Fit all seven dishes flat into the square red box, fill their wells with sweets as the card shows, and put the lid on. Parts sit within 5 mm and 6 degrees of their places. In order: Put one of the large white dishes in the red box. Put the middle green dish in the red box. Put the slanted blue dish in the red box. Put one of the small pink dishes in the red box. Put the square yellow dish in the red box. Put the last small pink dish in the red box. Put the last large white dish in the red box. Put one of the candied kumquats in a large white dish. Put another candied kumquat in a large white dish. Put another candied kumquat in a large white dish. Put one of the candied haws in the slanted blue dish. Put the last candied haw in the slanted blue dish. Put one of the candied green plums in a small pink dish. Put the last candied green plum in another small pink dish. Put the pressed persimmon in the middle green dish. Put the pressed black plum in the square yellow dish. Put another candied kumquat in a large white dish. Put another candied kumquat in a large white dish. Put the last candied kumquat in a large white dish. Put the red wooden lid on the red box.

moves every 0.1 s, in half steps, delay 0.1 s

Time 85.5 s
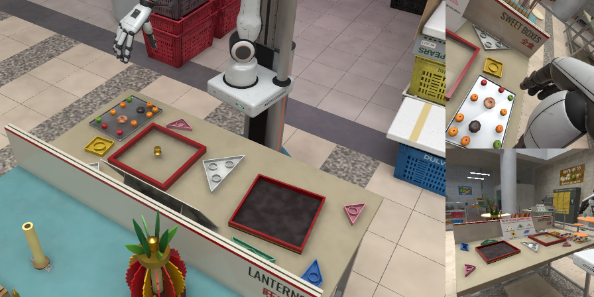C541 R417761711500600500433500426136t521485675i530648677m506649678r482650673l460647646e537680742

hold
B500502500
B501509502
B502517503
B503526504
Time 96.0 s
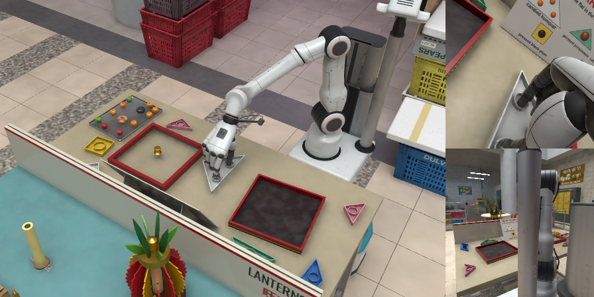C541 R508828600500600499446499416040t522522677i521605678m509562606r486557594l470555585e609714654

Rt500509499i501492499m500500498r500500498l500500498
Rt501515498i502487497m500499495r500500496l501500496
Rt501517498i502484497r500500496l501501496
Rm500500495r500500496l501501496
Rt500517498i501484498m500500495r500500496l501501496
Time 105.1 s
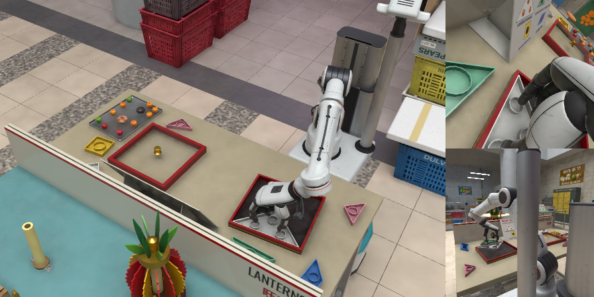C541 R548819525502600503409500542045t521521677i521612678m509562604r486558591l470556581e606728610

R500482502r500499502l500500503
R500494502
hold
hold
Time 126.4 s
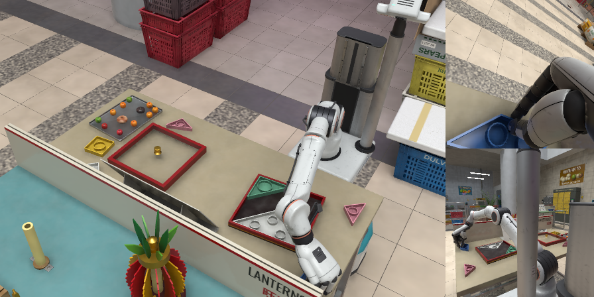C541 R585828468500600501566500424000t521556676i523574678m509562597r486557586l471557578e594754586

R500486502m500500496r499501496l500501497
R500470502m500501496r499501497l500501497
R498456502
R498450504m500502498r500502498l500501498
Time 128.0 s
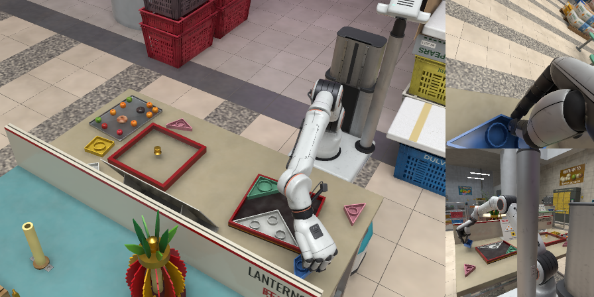C541 R582817482501600500549500413000t521556676i523574678m509564589r486560580l469559572e598735603

R484496604502542502500
R484498612504546502500
R484498618504548500500
R484496616504548500500
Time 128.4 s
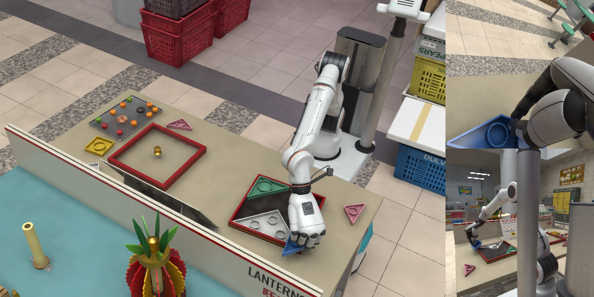C541 R579817504501600500517500402000t521556676i523574678m509564589r486560580l469559572e606720626

R482498614504546502500
R482498614506546502500
R484498614506548502500
R482498614506548502500
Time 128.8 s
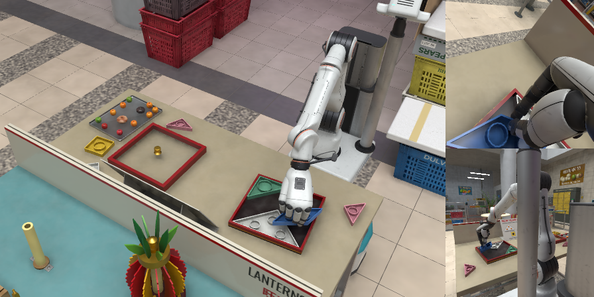C541 R575817528502600500481500402000t521556676i523574678m509564589r486560580l469559572e615714649

R484498606506542500500
R483500596506540500500
R487498572506530502500
R491498546506520502500
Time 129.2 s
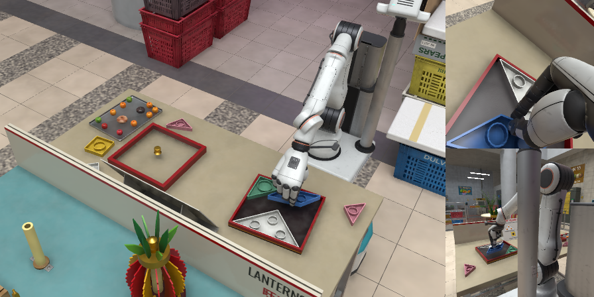C541 R571817551503600499449501414000t521556676i523574678m509564589r486560580l469559572e625715669

R494506522
R496514506
R498512500504500500500
hold
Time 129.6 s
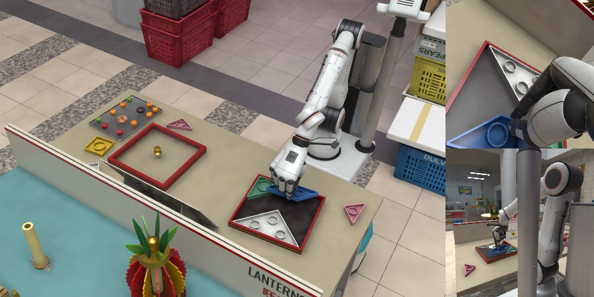C541 R570818558503600500442502419000t521556676i523574678m509564589r486560580l469559572e627715673

hold
hold
R500498502502500500500
hold
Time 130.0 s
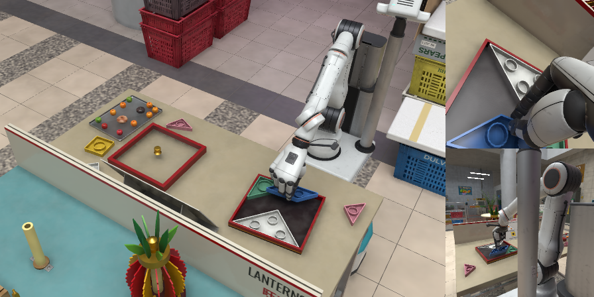C541 R570819558502600501442502419000t521556676i523574678m509564589r486560580l469559572e627715672

R504500502
R510502502
R516504502
R516504504
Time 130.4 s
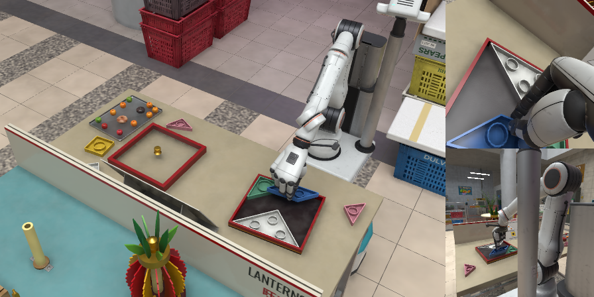C541 R571819558503600502442503419000t521556676i523574678m509564589r486560580l469559572e627715672

R512502504
R508502502
R504506500
R500510500
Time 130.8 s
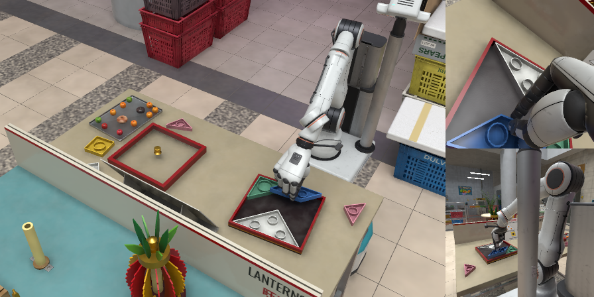C541 R574820558502600502442503419000t521556676i523574678m509564589r486560580l469559572e627716674

R500516500
R500518500
R500520502
R500516502498500500500
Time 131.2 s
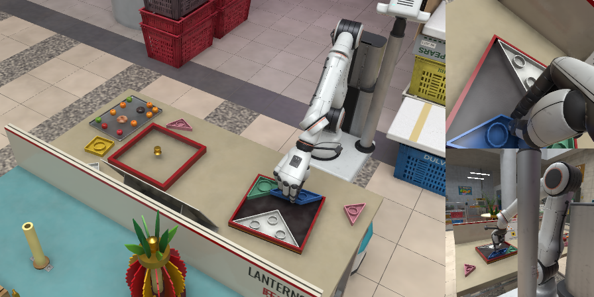C541 R574823558503600502442503419000t521556676i523574678m509564589r486560580l469559572e626715672

R500510504
R500506506
R502504506
R502502504
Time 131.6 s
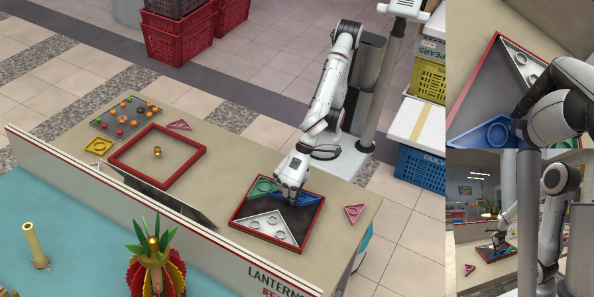C541 R574826559503600501442503419000t521556676i523574678m509564589r486560580l469559572e626715672

hold
R500500502
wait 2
Rt502510497i502490497
R500498502t500501500i500499500
Rt500499500i500501500
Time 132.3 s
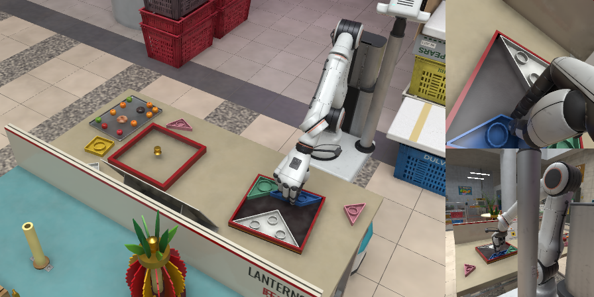C541 R574826559502600501442502419000t521556676i523574679m509564589r486560580l469559572e626715672

Rt500499500
Rt500498499i500502499
R500498500
R500492500t500499500
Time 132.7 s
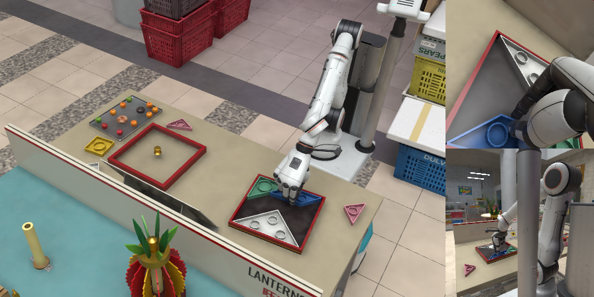C541 R574826559503600501442503419000t521553676i523576679m509564589r486560580l469559572e626715672

R498484500t500501500
R498470500m500500501r500500501l500500501
R500456500i499502500m500501505r500497504l500499502
R500438500m500498509r500498509l501497508
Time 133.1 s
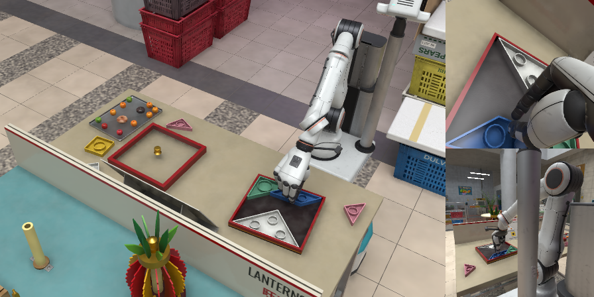C541 R574823559503600501441502419000t521553676i523577678m509564590r486560580l469559572e627716674

R500430500m500495508r500499506l501498505
R500454502i500501500m499498508r500500504l501498507
Rm499500507r500500503l501499506
R498500500l501498504
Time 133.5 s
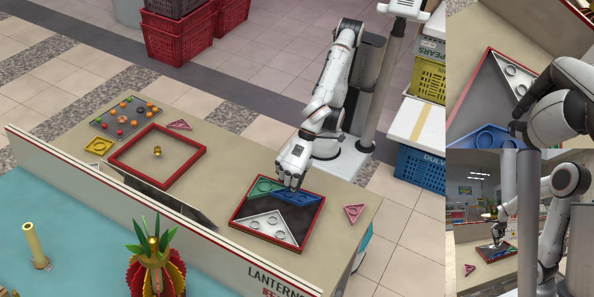C541 R575811559502600501441502419000t521554676i523579678m509560600r486558588l469556579e629717679

Rr500500503l500500502
Rr500500503l500500501
hold
R500500500r500500502
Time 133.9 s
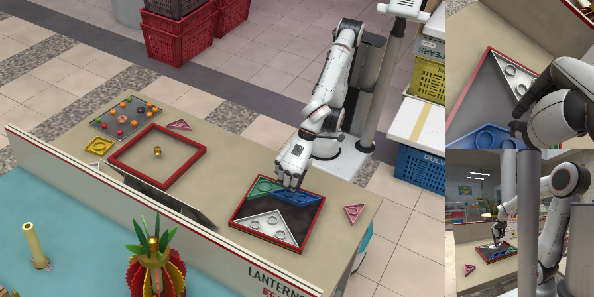C541 R574811559503600501442503419000t521554676i523580678m508561605r486557592l469555584e629717678

hold
hold
R498500500
hold
hold
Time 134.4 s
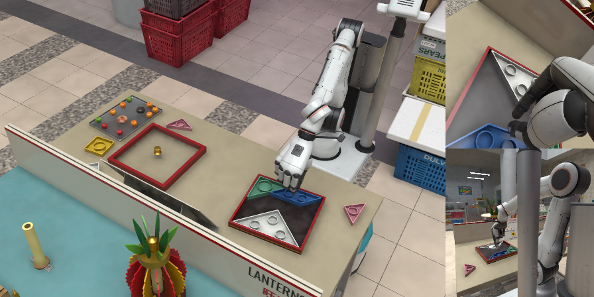C541 R574811559503600501442503419000t521554676i523580678m508561605r486557594l470555584e629717678

B500498500
B500492500
B500482500
B501473500
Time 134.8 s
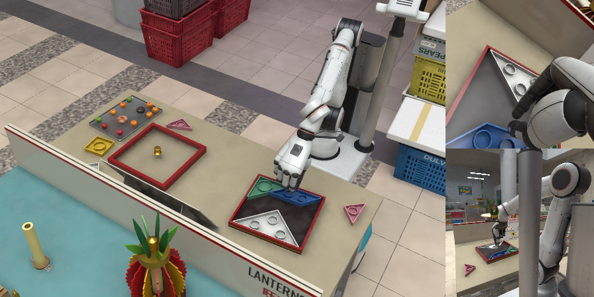C541 R573811560502600502442503419000t521554676i523580678m508561605r486557594l470555584e628717679

B501465499
B501457499
B500450499
B500444499
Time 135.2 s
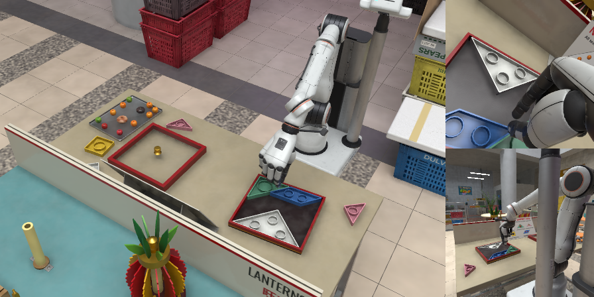C541 R558811569502600502441503419000t521554676i523580678m508561605r486557594l470555584e615717687

B501439499
B501435499
B501432499
B501431499
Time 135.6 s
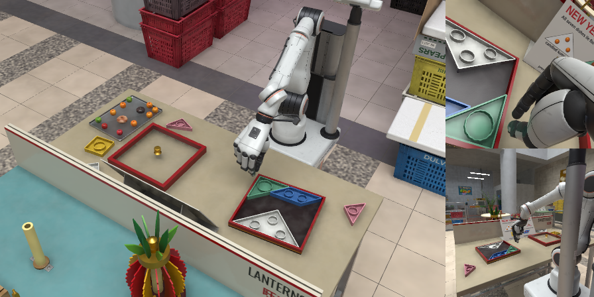C541 R535811584502600501441503419000t521554676i523580678m508561605r486557594l470555584e593717701

B501431499
B501431499
B501435499
B501437500
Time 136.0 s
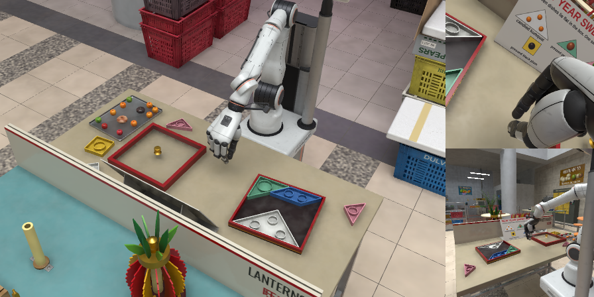C541 R510811601503600501441503419000t521554676i523580678m508561605r486557594l470555584e569717717

B501443500
B501449499
B501457499
B501464499
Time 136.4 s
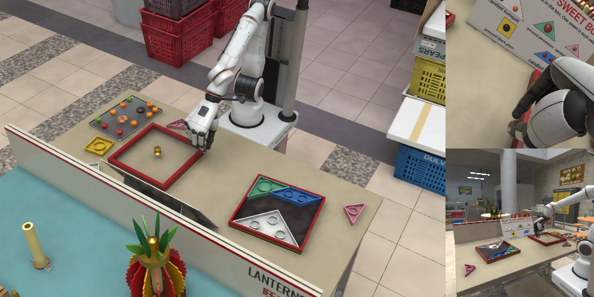C541 R489811614503600501441503419000t521554676i523580678m508561605r486557594l470555584e547717731

B500472500
B500481500
B500491500
hold
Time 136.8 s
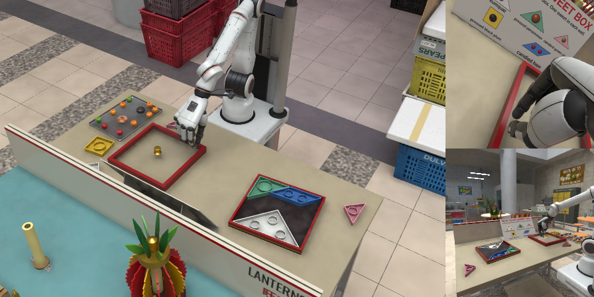C541 R480811620503600501441503420000t521554676i523580678m508561605r486557594l470555584e537717738

hold
hold
hold
R494500506500492500500t501498501i500502500
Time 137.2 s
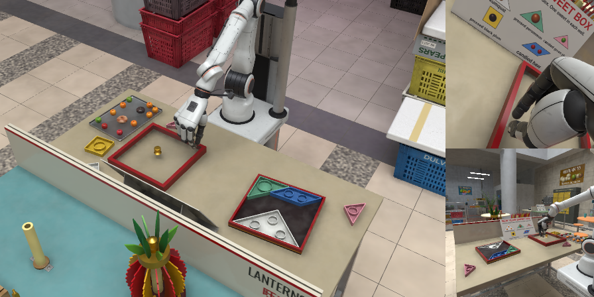C541 R480811620503600501441503420000t521554676i523580678m508561605r486557594l470555584e536717739

R486502514500484500500
R482502522500476500500
R480504526500472500500
R478504528498470500500
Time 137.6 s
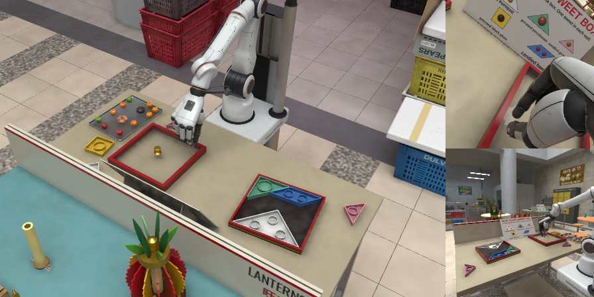C541 R478811623502600502453503412000t521552677i523581678m508562605r486557594l470555584e538717738

R476504530500468500500
R478504532500468500500
R480504532500468500500
R479504534500464500500
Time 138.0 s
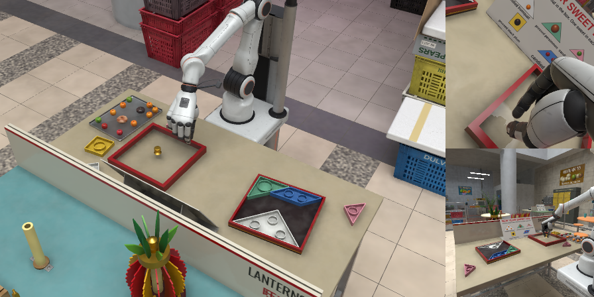C541 R473812630501600502475502403000t521552677i523581678m508562605r486557594l470555584e542717735

R477506542500460500500
R477506548500456500500
R475506554500452500500
R475508562502446498500
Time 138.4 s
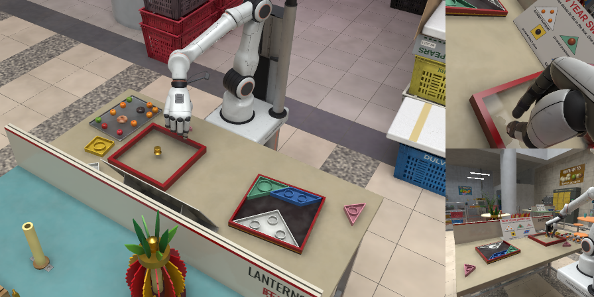C541 R468813639500600500506500400000t521552677i523581678m508562605r486557594l470555584e541716728

R475510572502440498500
R477510580502438498500
R481512582504440498500
R483514580506442498500
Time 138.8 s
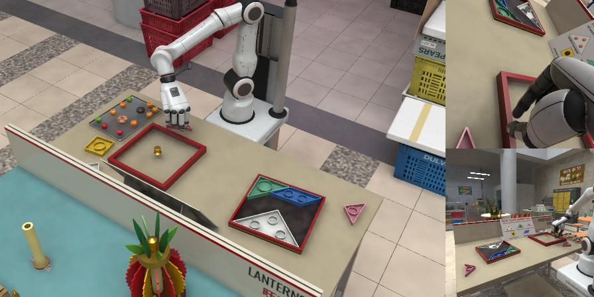C541 R463815654499600498548499412000t521552677i523581678m508562605r486557594l470555584e533714720

R487514568506452498500
R493506552506466498500
R496506532506480498500
R498516516506490498500
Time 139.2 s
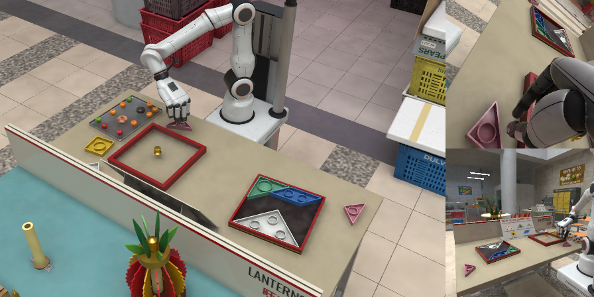C541 R461817667499600497572499431000t521552677i523581678m508562605r486557594l470555584e525714717

R500524506
R502516502
hold
hold
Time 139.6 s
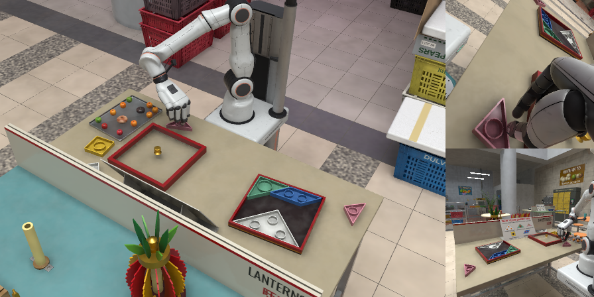C541 R461820668500600500574500433000t521552677i523581678m508562605r486557594l470555584e522714716

R500498500
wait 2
R506506508
R514512518
R518514522500502500500
